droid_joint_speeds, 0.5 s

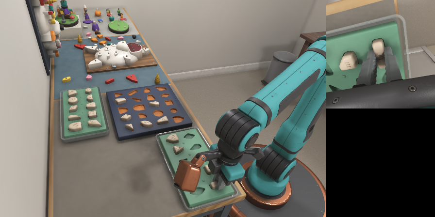R joints -20 -11 119 0 72 19, 499 156 44, 0 0 -100, -1 100 0, 14. Base. Camera 824 493 673, -27 -72 -64, -95 31 6

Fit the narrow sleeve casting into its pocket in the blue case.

[0.05, -0.03, -0.12, 0.00, 0.15, -0.08, 1.00, 0.000, 0.000, 0.000]
